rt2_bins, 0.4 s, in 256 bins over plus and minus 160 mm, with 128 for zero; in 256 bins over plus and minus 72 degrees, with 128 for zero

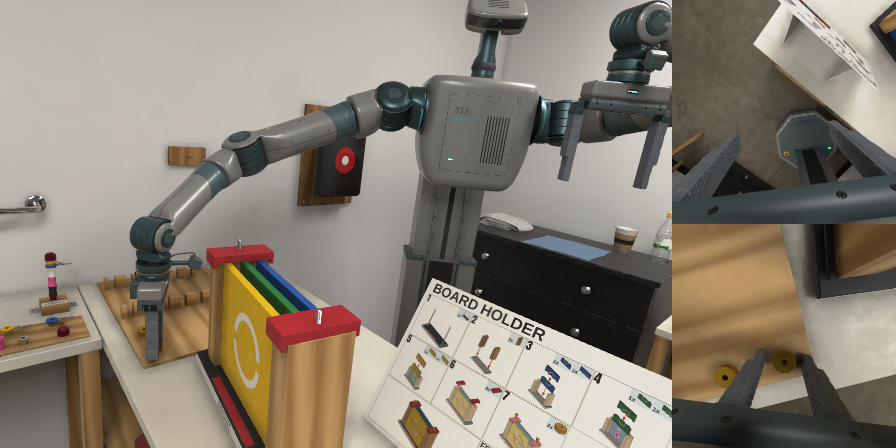R 491 -724 24, 0 0 -100, 95 32 0, 52. L 504 134 496, 0 0 -100, 0 -100 0, 128. Base. Camera 1304 -317 551, -97 -4 -24, -6 99 10

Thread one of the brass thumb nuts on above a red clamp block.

0 128 128 128 128 128 128 241 128 128 128 128 128 128 0 128 128 128
